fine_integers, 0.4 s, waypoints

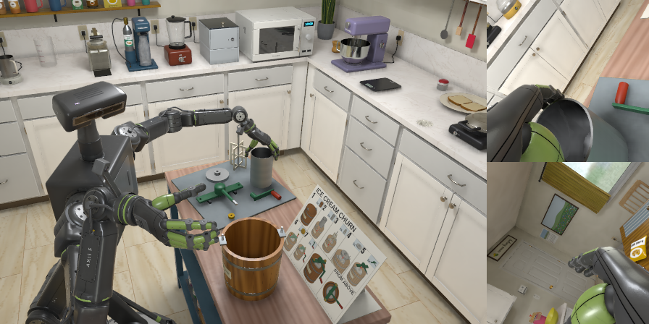R 408 -436 1455, 95 26 15, 27 -96 -4, 96, tips 15 -12 123, 21 106 124, 4 106 125, -13 107 122, -28 104 102. L 541 553 956, 0 0 -100, -99 12 0, 96, tips 15 20 118, 21 -114 120, 4 -114 121, -13 -116 117, -29 -112 97. Base. Camera 489 -1047 1946, -1 84 -54, 100 3 1
40813,-43590,145490,-19010,-2115,-21930,9600,1494,-1203,12306,2112,10564,12424,394,10632,12533,-1255,10668,12163,-2815,10435,10223,54126,55295,95554,-20832,23505,65,9600,1502,2026,11824,2090,-11445,11958,394,-11440,12078,-1257,-11551,11668,-2851,-11213,9676,0,0,0

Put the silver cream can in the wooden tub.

40828,-43587,145484,-18999,-2113,-21937,9600,1492,-1200,12307,2112,10562,12425,393,10631,12533,-1256,10666,12164,-2816,10434,10224,54134,55287,95558,-20831,23507,66,9252,1489,670,12469,2091,-10461,12390,396,-9945,12571,-1255,-9998,12159,-2790,-10033,10485,-1,-1,-1
